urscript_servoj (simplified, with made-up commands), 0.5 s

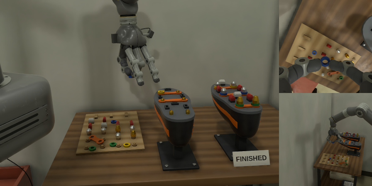R joints -20 50 -24 79 2 65 99, 705 53 191, -1 -2 -100, -56 -83 2, 14, tips 0 -20 158, 30 110 168, 0 17 161, -30 110 167. Torso joints 791. Base. Camera -159 -379 427, 86 40 -30, 41 -91 -3
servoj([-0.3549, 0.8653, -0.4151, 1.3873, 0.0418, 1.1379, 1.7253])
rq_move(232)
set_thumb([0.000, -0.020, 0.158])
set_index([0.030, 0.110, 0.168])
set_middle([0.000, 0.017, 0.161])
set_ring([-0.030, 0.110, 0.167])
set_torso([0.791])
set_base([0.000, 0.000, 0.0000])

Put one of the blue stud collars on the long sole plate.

servoj([-0.1887, 0.7371, -0.4387, 1.6038, 0.0579, 1.0407, 1.5202])
rq_move(255)
set_thumb([0.000, -0.018, 0.157])
set_index([0.030, 0.111, 0.167])
set_middle([0.000, 0.013, 0.159])
